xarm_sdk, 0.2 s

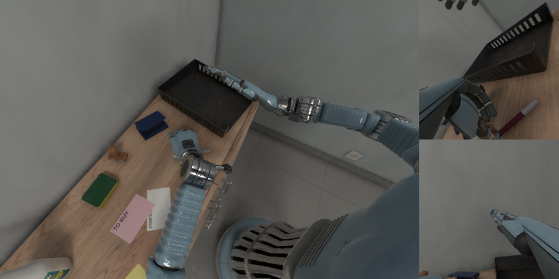R 526 -80 998, 23 75 -62, 94 -1 34, 54, tips 57 141 61, 29 204 87, 5 218 92, -19 206 88, -44 175 77. L 542 54 843, 4 9 -100, -89 47 1, 26, tips 15 -68 127, 25 -111 127, 7 -110 127, -11 -110 123, -28 -113 107. Camera 281 226 1448, 35 -37 -86, -66 -75 6
right.set_servo_cartesian([526.4, -80.4, 997.6, 151.5, -45.5, 110.4])
right.set_gripper_position(424)
right.move_thumb(57.5, 140.5, 60.7)
right.move_index(29.3, 204.1, 86.6)
right.move_middle(4.7, 217.7, 91.9)
right.move_ring(-19.4, 205.9, 87.9)
right.move_little(-44.3, 175.3, 76.7)
left.set_servo_cartesian([542.1, 54.1, 842.5, 179.6, 5.7, -117.8])
left.set_gripper_position(203)
left.move_thumb(15.5, -68.1, 126.8)
left.move_index(25.0, -110.8, 127.4)
left.move_middle(6.8, -110.1, 127.0)
left.move_ring(-11.3, -110.5, 122.7)
left.move_little(-28.0, -112.6, 106.5)

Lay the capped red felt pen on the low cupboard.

right.set_gripper_position(422)
right.move_thumb(57.8, 140.6, 60.8)
right.move_index(29.2, 204.1, 86.6)
right.move_middle(4.2, 217.4, 92.8)
right.move_ring(-19.5, 206.0, 87.8)
right.move_little(-44.3, 175.4, 76.5)
left.set_servo_cartesian([538.1, 64.6, 874.4, 179.6, 5.7, -117.8])
left.set_gripper_position(210)
left.move_thumb(15.9, -67.5, 126.9)
left.move_index(25.0, -110.2, 127.5)
left.move_middle(6.8, -110.3, 126.9)
left.move_ring(-11.3, -110.8, 122.7)
left.move_little(-27.9, -112.9, 106.3)
